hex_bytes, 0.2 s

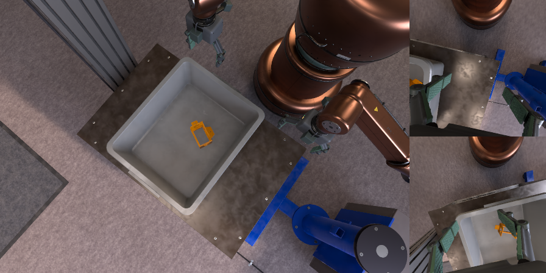R 4 748 447, 2 100 -1, 80 -2 -60, 106. L 330 823 160, -1 100 -2, 77 0 -63, 132. Camera 1485, 0 98 20, 100 0 0

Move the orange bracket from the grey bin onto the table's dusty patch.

77873282A7917FD7FE5ED6F25F27EC81378E8940A3
